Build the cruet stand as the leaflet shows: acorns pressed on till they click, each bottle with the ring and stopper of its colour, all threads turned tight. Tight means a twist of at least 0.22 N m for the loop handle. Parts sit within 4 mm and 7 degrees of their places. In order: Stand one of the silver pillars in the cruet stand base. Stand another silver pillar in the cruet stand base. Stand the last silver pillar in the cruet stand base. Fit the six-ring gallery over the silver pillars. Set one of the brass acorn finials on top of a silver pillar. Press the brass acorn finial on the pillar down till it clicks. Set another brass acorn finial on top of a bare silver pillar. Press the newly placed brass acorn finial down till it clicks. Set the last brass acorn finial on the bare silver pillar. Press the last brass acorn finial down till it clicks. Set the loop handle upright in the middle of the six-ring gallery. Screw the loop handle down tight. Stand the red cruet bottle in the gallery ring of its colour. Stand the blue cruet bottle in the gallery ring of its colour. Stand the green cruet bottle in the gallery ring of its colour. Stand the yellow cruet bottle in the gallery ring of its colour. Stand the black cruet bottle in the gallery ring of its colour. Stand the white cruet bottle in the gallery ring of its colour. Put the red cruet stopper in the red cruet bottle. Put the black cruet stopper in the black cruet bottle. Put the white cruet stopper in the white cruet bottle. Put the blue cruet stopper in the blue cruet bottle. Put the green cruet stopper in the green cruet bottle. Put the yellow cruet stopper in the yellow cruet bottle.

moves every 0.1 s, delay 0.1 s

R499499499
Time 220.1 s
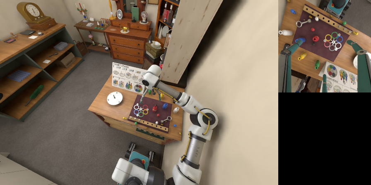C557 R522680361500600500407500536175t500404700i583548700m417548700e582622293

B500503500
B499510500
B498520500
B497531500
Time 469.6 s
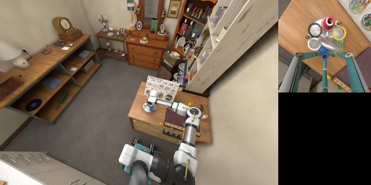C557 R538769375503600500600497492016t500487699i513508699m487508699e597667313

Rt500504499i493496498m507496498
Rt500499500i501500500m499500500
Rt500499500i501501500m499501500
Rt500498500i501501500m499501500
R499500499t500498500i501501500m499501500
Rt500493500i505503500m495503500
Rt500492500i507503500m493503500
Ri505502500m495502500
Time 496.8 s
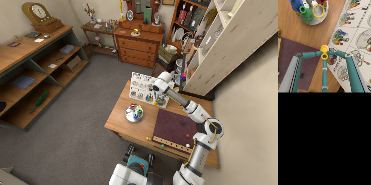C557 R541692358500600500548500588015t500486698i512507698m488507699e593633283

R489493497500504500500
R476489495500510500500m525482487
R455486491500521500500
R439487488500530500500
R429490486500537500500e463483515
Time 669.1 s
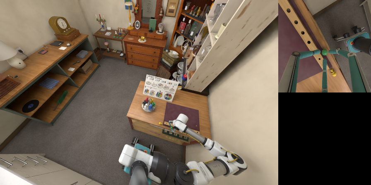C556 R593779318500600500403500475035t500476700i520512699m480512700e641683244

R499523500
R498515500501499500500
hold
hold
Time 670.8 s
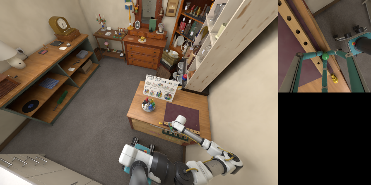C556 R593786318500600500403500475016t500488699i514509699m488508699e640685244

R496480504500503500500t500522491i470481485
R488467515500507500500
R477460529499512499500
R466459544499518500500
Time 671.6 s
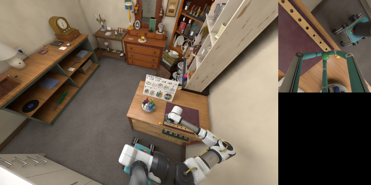C556 R576765341500600500400500508016t500488698i514509699m488508699e632684270

R452470564500528500500e462496565
R452471564501528500500e458494562
R453471564501527500500e454493559
R453472563501526500500e450491557
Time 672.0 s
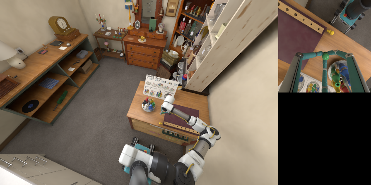C557 R561756362500600499408500539016t500488698i514509699m488508699e618682291

R454472562501524500500
R458479555501521500500
R466487545501516500500
R476499530501511500500
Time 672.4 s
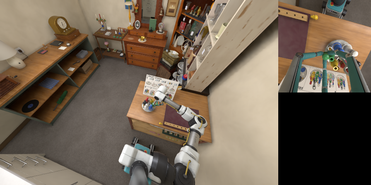C557 R547749381500600499421500561016t500488698i514509699m488508699e602679307

R487508516
R495511506
hold
hold
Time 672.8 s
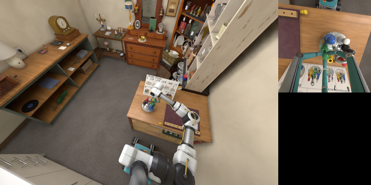C557 R545752385500600500424500565016t500488698i514509699m488508699e598680309

R499500499
hold
Rt500521492i469481484m531482484
hold
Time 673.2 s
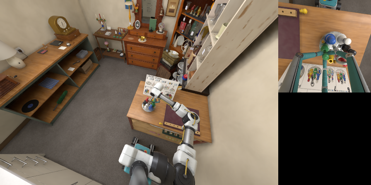C557 R545752385500600500424500565016t500488698i514509699m488507699e598681309

hold
hold
R498500499
hold
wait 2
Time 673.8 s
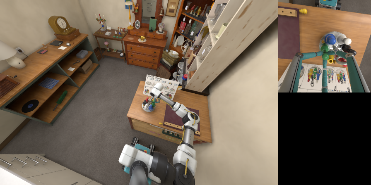C557 R544752385500600500424500565016t500488698i514509699m488507699e597681309

R500501499499500501500
R501503498498500502500
R501505498497500502500
R501505498498500502500
R500506499
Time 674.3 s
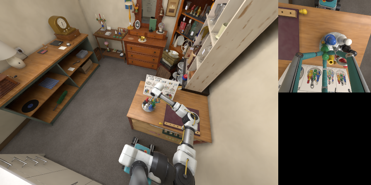C557 R545754384498600498424500565016t500488698i514509699m488507699e597682309

R500507499
R499506499
R499503499
hold
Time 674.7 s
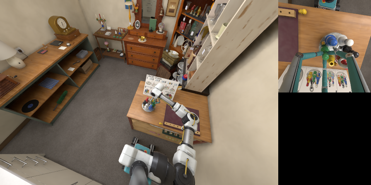C557 R545756384497600498424499565016t500488698i513509699m488507699e597683309

Rt500520493m532483484
hold
hold
R499505499t500527489i462478479m539479478
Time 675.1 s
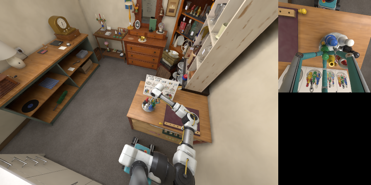C557 R545756384497600498424499565016t500488699i514509699m488507699e597683309

R499510499t500528488i461477477m540478477
R499515499499500500500i460476477
R499517499t500528488
R499517499
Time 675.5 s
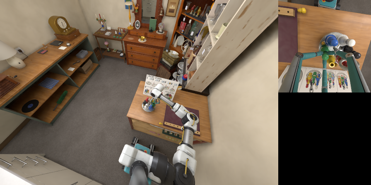C557 R545758385497600498424499565015t500488698i513509698m488507699e597684309

R499517498
R499517498t500532486i462477480m538478479
hold
hold
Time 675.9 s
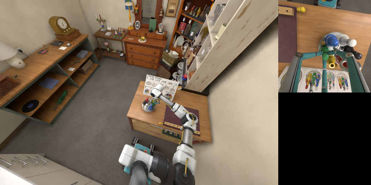C556 R545759386497600498424499565015t500488698i513509698m488506698e597685311

R499508499t500516494i480488492m520488492
R499501499t500499500i500500501m500500501
R499499499t500499500
R499497498t500499500i501500500m499500500
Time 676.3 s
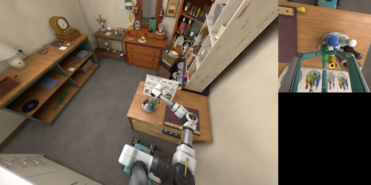C556 R545759386497600497424499565018t500486698i515509699m487507699e596685310

R499486498t500499500i501500499m499501499
R499473496500501499500t500498500i501501499m498501499e506484501
R502460488500503499500t500491500i507504500m493504500
R506456475500506498500t500490501i508504501m492505501
